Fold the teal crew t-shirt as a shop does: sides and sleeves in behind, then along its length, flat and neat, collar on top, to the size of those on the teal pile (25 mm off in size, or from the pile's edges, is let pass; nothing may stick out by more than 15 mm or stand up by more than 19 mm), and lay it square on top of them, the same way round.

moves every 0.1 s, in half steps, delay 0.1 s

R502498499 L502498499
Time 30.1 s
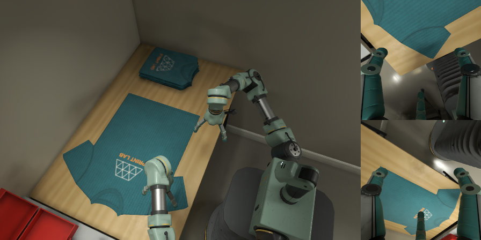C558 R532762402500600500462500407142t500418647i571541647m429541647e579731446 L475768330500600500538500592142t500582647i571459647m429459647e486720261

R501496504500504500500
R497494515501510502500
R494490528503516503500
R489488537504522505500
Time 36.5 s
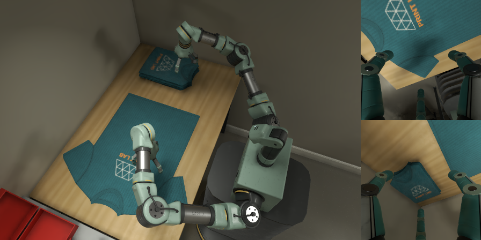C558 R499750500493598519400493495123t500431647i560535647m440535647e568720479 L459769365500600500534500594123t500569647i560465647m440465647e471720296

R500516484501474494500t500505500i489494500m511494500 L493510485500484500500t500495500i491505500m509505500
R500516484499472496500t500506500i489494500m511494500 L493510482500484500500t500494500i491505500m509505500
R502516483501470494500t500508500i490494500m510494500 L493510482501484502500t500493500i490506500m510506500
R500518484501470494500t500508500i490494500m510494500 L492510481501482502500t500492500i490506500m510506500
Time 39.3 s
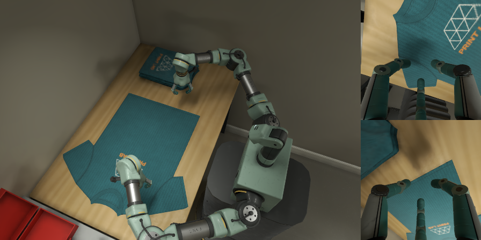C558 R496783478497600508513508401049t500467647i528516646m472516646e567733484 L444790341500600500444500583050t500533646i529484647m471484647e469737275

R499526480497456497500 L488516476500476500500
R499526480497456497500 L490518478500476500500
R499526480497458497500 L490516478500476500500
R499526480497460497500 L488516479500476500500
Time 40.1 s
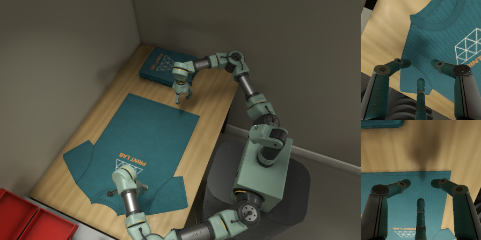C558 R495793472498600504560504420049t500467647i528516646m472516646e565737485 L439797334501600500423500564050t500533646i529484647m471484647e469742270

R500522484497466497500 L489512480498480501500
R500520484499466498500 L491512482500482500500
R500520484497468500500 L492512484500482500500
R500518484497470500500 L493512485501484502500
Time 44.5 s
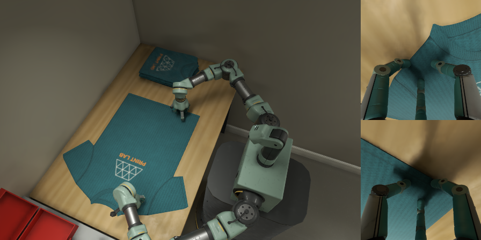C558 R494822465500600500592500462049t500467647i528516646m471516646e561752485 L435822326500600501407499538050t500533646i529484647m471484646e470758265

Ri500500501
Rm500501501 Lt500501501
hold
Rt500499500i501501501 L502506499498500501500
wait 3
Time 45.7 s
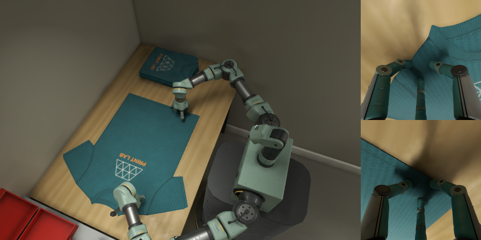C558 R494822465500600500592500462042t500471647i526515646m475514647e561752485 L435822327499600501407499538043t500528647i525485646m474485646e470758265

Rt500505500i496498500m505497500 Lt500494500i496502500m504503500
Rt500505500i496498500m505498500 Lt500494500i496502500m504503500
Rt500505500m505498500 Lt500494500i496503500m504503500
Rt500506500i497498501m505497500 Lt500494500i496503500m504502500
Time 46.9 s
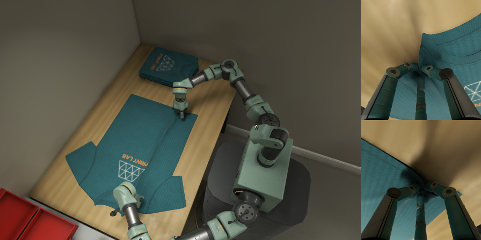C558 R494822465500600500592500462014t500489647i513508647m483509647e561752485 L434822327499600501407499538017t500509647i513492647m478487647e470758265

Rt500507499i495497500 Lt500500499i494504499
Rt500503499i498499499 Li494504499
Rt500514492i484490490m516491492 Lt500492496i491506494m509505496
Rt500524484i472483478m529484481 Lt500480489i478513484m523513488
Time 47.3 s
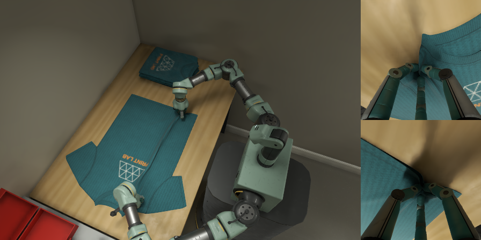C558 R494821465499600500592501462010t500492648i511507648m483510647e561751485 L435822327499600501407499538016t500509647i511494648m477488647e470758265

Rt500530477i465478467m535480472 Lt500471481i468519471m534519477
Rt500529479i467478469m530483475 Lt500471479i467521468m532518476
R504504499 Lt500473480i468522469m523513482
L502504496m522513483
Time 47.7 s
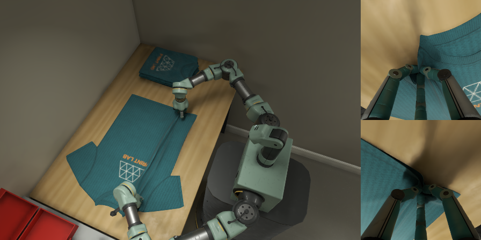C558 R494822465500600500592500462002t500495646i507508646m489506644e561752485 L435822327499600500407499538001t500505646i508492646m491494641e470758265

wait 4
R504506499
L502506496
hold
R504504499
L502504496
hold
hold
L503506497
hold
L502504496
hold
hold
L502506496
hold
hold
L502504496
hold
hold
hold
R503500500500500500500 L503500497
R503494500 L502494499
R503488500501500502500 L500488497500500503500
R503482500501500504500 L500482497501500504500t500473480
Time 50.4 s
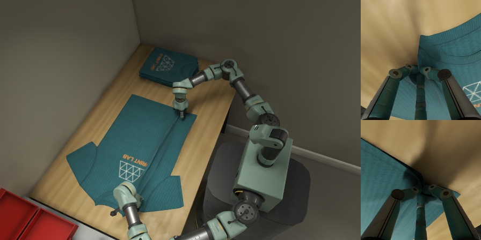C558 R494822465500600500592501462002t500495646i507508646m489506644e561752485 L435822327499600500407499538001t500505646i508492646m491494641e470758265

R501476502 L500474497
R501472502501500504500 L500470500502500506500
R498468501501500504500 L498468501
R497466503502500506500 L497468503502500506500
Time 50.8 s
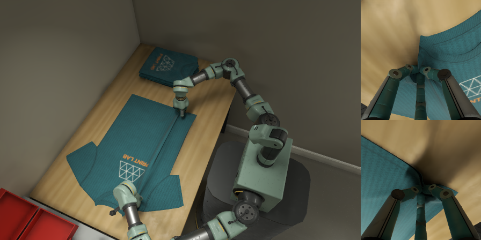C558 R494818465497600501592503462002t500495646i507508646m489506644e562750486 L434818327497600501407496538001t500505646i507492646m491494641e470756264

R494464502502500506500 L494464502
R493460503504500505500 L494460502502500506500
R493458503504500505500 L491458502502500506500
R491456505502500506500 L490456503503500507500
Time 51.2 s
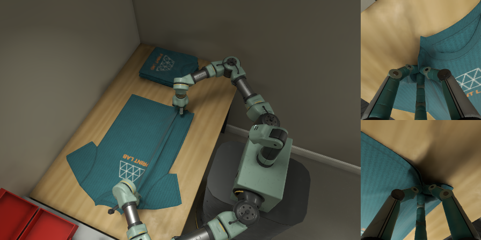C558 R492812465494600502592506462002t500495646i507508646m489506644e563748486 L433812327494600502408493538001t500505646i507492646m491494641e470754264

R488454504503500507500 L488452504502500506500
R487452506503500507500 L488450504502500506500
R485450507503500507500 L485448507502500506500
R485448507502500506500 L485448507503500507500
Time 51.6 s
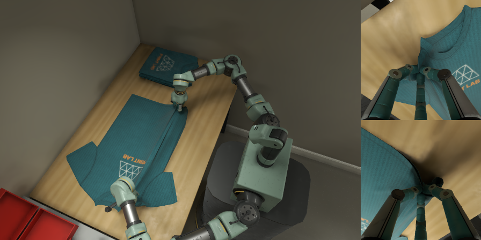C558 R490805466490599504592511462002t500495646i506508646m489506644e563744485 L430805328490599504408490538001t500505646i507492646m491494641e471750264

R482446507502500506500 L481444508503500507500
R481442508503500507500 L481442508503500507500
R478442508503500507500 L478440508503500507500
R478440510503500507500 L478442510503500507500
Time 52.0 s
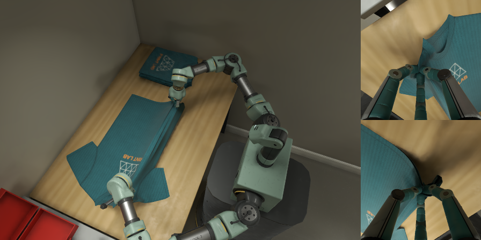C558 R486796468486599505591515462002t500495646i506508646m489506644e563740484 L427796330486599506408485537001t500505646i507492646m491494641e471746266

R475440510503500507500 L475440510502500509500
R473438511503500507500 L473440511
R473438511503500507500 L472438510501500507500
R472438513502500506500 L472438513503500507500
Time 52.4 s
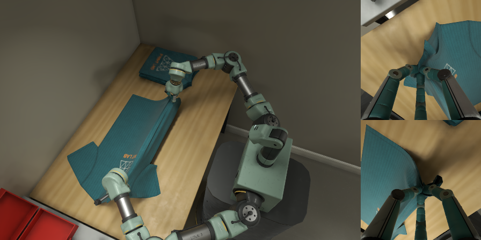C558 R481786470482598507591519463002t500495646i506508646m489506644e561735482 L422786332482598507409481537001t500505646i507492646m491494641e470741268

R472440513502500506500 L472438513503500507500
R469438512502500506500 L472438513503500507500
R472440513503500507500 L470440511502500506500
R472440513503500507500 L470442511502500506500
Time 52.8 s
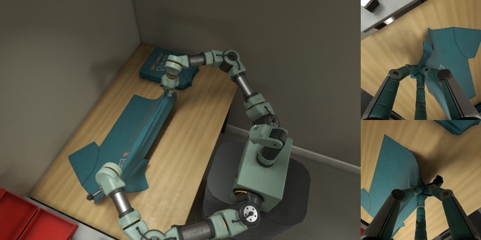C558 R476776472479597508590523463002t500495646i506508646m489506644e558730480 L417776334479597509410477537001t500505646i507492646m491494641e470735273

R472444513503500507500 L470444511502500506500
R470446511 L472444513502500506500
R472448513504500505500 L473448511502500506500
R473450511504500505500 L475450510502500506500
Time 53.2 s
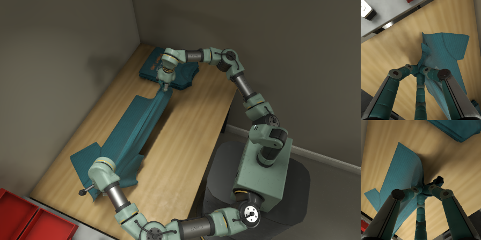C558 R470767474475596510589526463002t500495646i506508646m489506644e555726476 L411767337476596510411474537001t500505646i507492646m492494641e470730278

R476454512502500506500 L475454507502500506500
R479458509 L478458508
R481462508501500504500 L481462508501500504500
R484468505 L484466508501500504500
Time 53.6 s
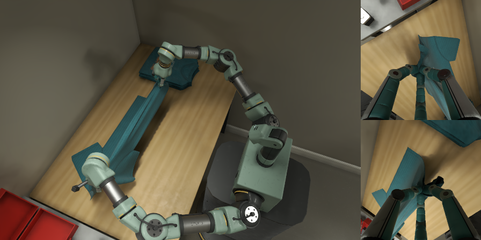C558 R466759476473596510589529464002t500495646i506508646m489506644e551722472 L406759338474596511411471536001t500505646i507492646m492494641e470726284

R490478503503500503500 L490478503
L496488501
hold
R503496500
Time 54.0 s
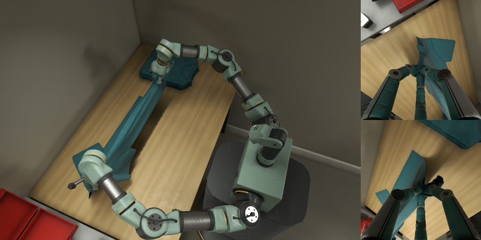C558 R464756477472595511588530464002t500495646i506508646m489506644e548720470 L404756339472595512412470536001t500505646i507492646m492494641e470724288

hold
hold
hold
hold
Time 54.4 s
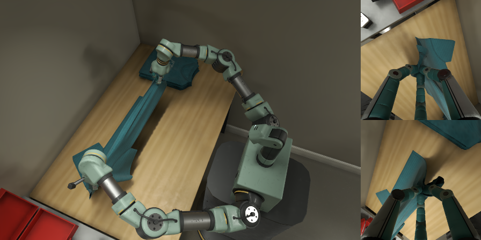C558 R464756477472595511588531464002t500495646i506508646m489506644e548720470 L404756340472595512412470536001t500505646i507492646m492494641e470724288

hold
hold
hold
hold
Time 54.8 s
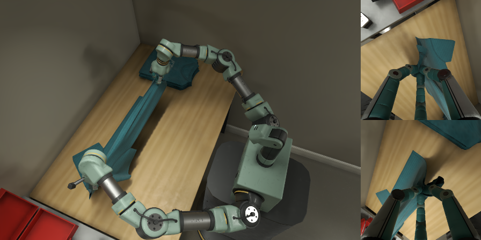C558 R464756477472595511588531464002t500495646i506508646m489506644e548720470 L404756340472595512412470536001t500505646i507492646m492494641e470724288

hold
hold
hold
hold
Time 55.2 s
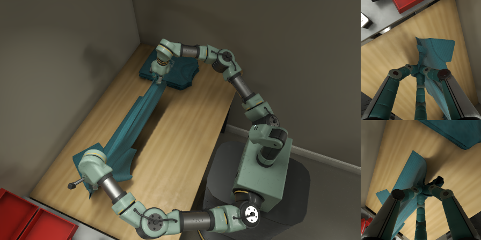C558 R464756477472595511588530464002t500495646i506508646m489506644e548720470 L404756340472595512412470536001t500505646i507492646m492494641e470724288

hold
hold
hold
hold
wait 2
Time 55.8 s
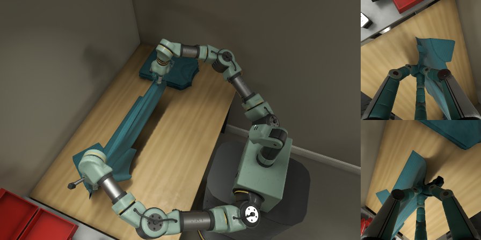C558 R464756477472595511588531464002t500495646i506508646m489506644e548720470 L404756340472595512412470536001t500505646i507492646m492494641e470724288

hold
R506484498 L506484498500500503500
R507472497501500502500 L509472495501500504500
R512458496501500504500 L512458496
R515452493502500506500 L515452493502500506500
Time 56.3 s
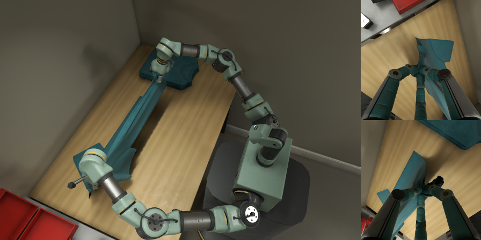C558 R464754477471595512588531464002t500495646i506508646m489506644e549719469 L405754339471595512412468536001t500505646i507492646m492494641e471723288

R518446493503500507500 L515448493502500506500
R518442493503500507500 L519444492503500507500
R519440492503500507500 L521440491503500507500
R521436491503500507500 L522436490503500507500
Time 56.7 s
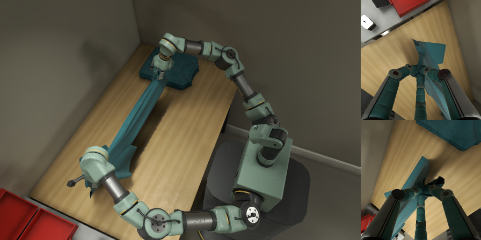C558 R466745476467594513587535465002t500495646i506508646m489506644e551715469 L407745339468594513414465536001t500505646i507492646m492494641e473719286

R525434490503500507500 L525432490503500507500
R530430489503500507500 L527430489503500507500
R531430488505500509500 L531430488503500510500
R534430488503500510500 L534430485503500510500
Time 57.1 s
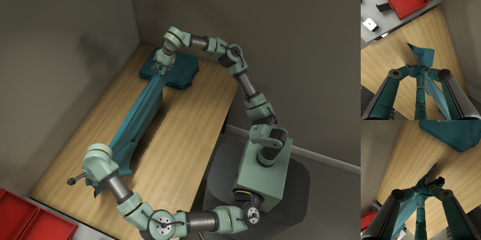C558 R470734474463592515585540465002t500495646i506508646m489506644e555710468 L411734337463592515415460535001t500505646i507492646m492494641e476713284

R537430485503502510500 L539430484503500510500
R540428483503500510500 L540430483505500509500
R542430482505500509500 L543430483505500509500
R546432481505500509500 L545432482506500511500
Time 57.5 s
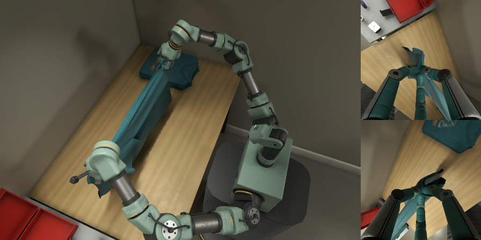C558 R476722472458589517582545466002t500495646i506508646m489506644e561705467 L416722335458589517418455534001t500505646i507492646m492494641e481708280

R548434479506500511500 L549434481504500512500
R552434478504500512500 L552436478504500512500
R554438477504500512500 L554438477503500510500
R556440477503500510500 L556440477503500510500
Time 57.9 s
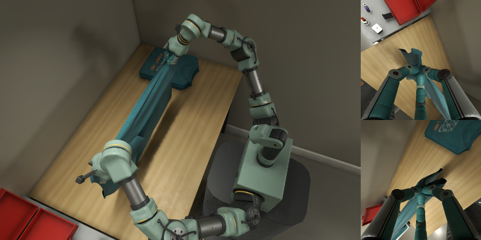C558 R483711469452586520579552467002t500495646i506508646m489506644e568700466 L424711332452586520421448533001t500504646i507492646m492494641e486703275

R558444476503500510500 L558444476503500510500
R561446476505500509500 L559446475504500512500
R561450474505500509500 L561450474505500509500
R564452474505500509500 L564452474505500509500
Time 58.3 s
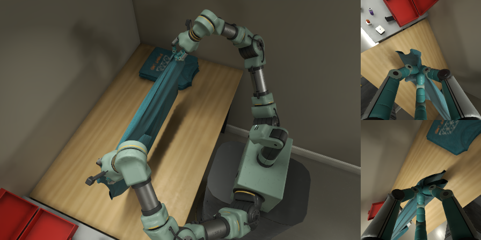C558 R493702465447582522576557469002t500495646i506508646m489506644e577697466 L434702328447582522424443532001t500504646i507492646m492494641e491700270

R564456474503500510500 L565456473505500509500
R564460474503500510500 L565460473503500510500
R564464474503500510500 L564464474503500510500
R562466475505500509500 L561468474505500509500
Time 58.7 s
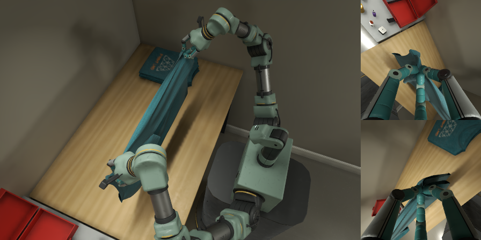C558 R503695460442578524572562470002t500495646i506508646m489506644e585695466 L444695323442578524428437530001t500504646i507492646m492494641e497697263

R562470475503500507500 L561470474503500507500
R559474475503500507500 L559474475503500507500
R558476476503500507500 L558476476503500507500
R556478477503500507500 L556478477503500507500
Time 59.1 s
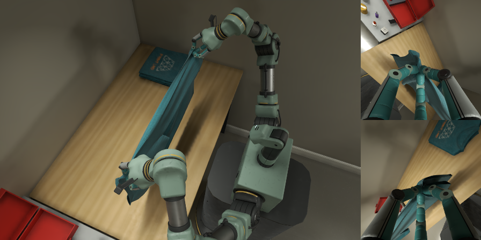C558 R513690456438575525569566472002t500495646i506508646m489506644e593694466 L454690319438575525431433529001t500504646i507492646m492494641e502696258

R550482480502500506500e521504504 L552482478502500506500
R549484481502500506500e517506505 L548484479502500506500
R542486482 L542486482
R537488485501500504500 L536490484501500504500
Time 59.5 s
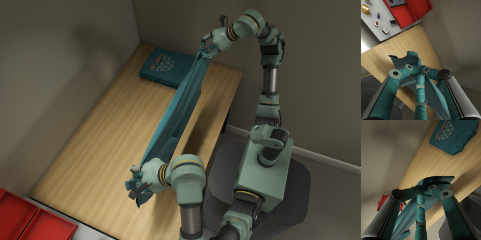C558 R521687453436572526566570473002t500495646i506508646m489506644e598695467 L462687316435572527434430527001t500504646i507492646m492494641e507696253

R525492490 L525492490
hold
hold
L502498499
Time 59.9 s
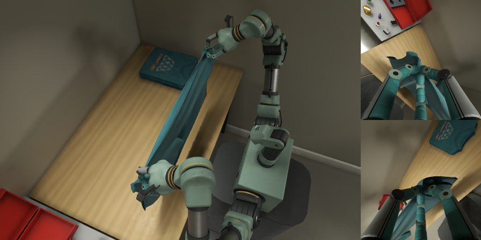C558 R525686451435571527565571473002t500495646i506508646m489506644e601695467 L466686314434571527435429527001t500504646i507492646m492494641e509696251

hold
hold
hold
hold
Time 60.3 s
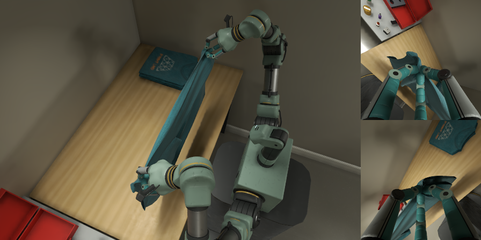C558 R525686451435571526566570473002t500495646i506508646m489506644e601695467 L466686314435571527435429527001t500504646i507492646m492494641e509696251

hold
hold
B498499500
B489497500
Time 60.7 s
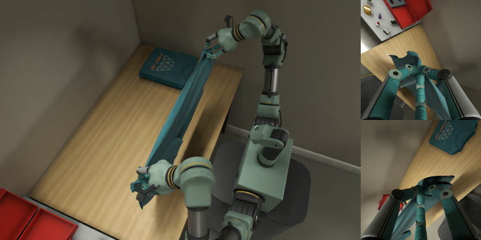C558 R525686451435571527565570473002t500495646i506508646m489506644e601695466 L466686314435571527435429527001t500504646i507492646m492494641e509696251

B475493500
B461489500
B450485500
B443483500
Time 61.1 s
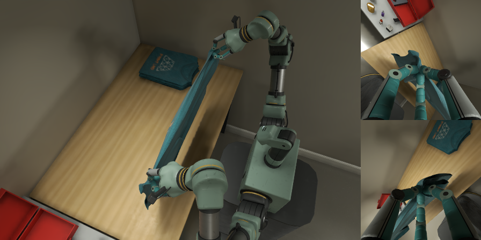C558 R536686450435571527566570473002t500495646i506508646m489506644e611695465 L477687313435571527434430527001t500504646i507492646m492494641e519696250

B442483500
B446484500
B454486500
B465490500
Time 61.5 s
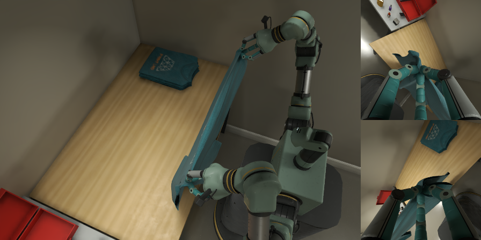C558 R563686447434571526565571473002t500495646i506508646m489506644e634695463 L504686311434570527435429527001t500504646i507492646m492494641e543696248

B480494500
hold
hold
hold
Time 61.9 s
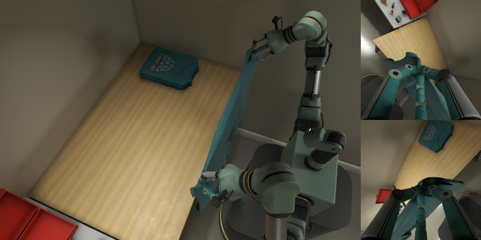C558 R570686447434571527565571473002t500495646i506508646m489506644e644695462 L511686310434570527435429527001t500504646i507492646m492494641e553696247

hold
hold
hold
hold
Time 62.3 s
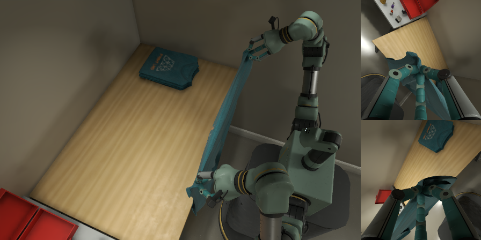C558 R568686447435571527566570473002t500495646i506508646m489506644e644695462 L510687310435571527435429527001t500504646i507492646m492494641e553696247

hold
hold
hold
hold
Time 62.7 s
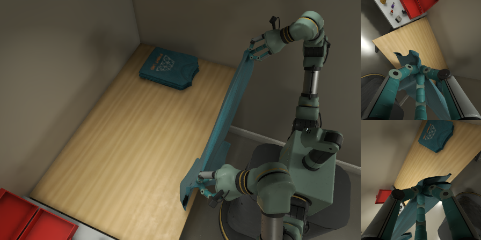C558 R568686447435571526566570473002t500495646i506508646m489506644e644695462 L509687310435571527435429527001t500504646i507492646m492494641e553696247

hold
hold
L502498499
hold
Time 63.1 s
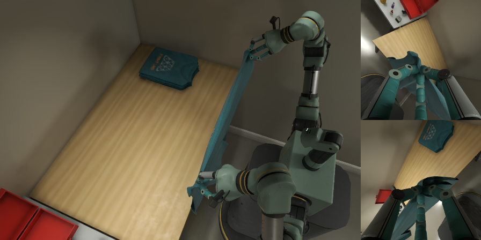C558 R569686447435571527565571473002t500495646i506508646m489506644e644695462 L510686310434571527435429527001t500504646i507492646m492494641e553696247

R500498500
hold
hold
hold
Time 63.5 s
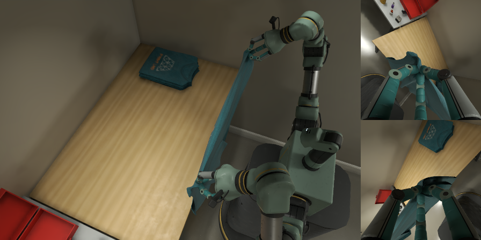C558 R568686447435571526566570473002t500495646i506508646m489506644e644695462 L509687310435571527435429527001t500504646i507492646m492494641e553696247

hold
hold
hold
hold
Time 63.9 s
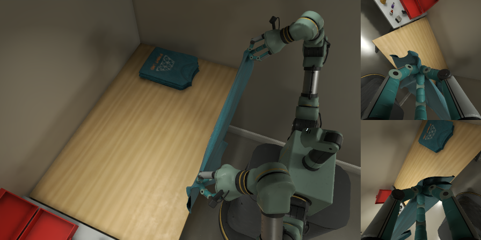C558 R568686447435571527565570473002t500495646i506508646m489506644e644695462 L510687310435571527435429527001t500504646i507492646m492494641e553696247

hold
hold
hold
hold
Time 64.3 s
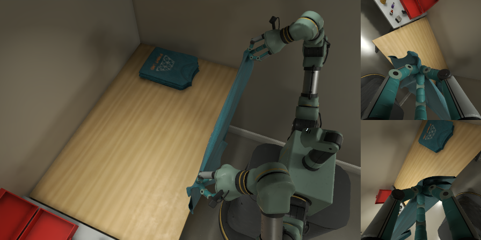C558 R568686447435571527566570473002t500495646i506508646m490506644e644695462 L510687310435571527435429527001t500504646i507492646m492494641e553696247

hold
hold
hold
hold
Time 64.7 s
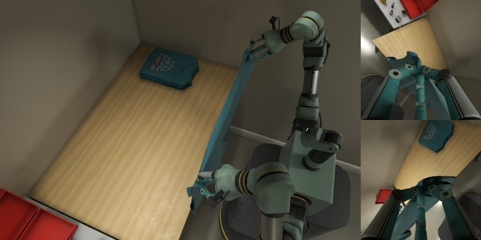C558 R568686447435571527565570473002t500495646i506508646m490506644e644695462 L510687310435571527435429527001t500504646i507492646m492494641e553696247

hold
hold
hold
hold
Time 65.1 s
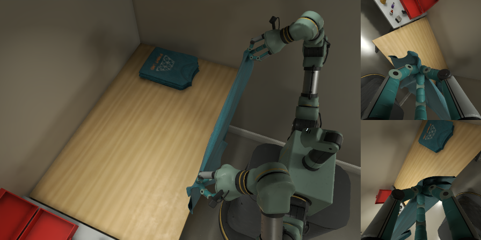C558 R568686447435571527565570473002t500495646i506508646m490506644e644695462 L510687310435571527435429527001t500504646i507492646m492494641e553696247

hold
hold
hold
hold
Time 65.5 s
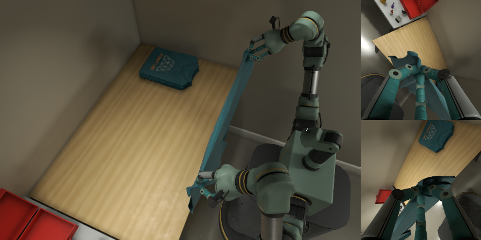C558 R568686447435571527565570473002t500495646i506508646m490506644e644695462 L510687310435571527435429527001t500504646i507492646m492494641e553696247

hold
hold
hold
hold
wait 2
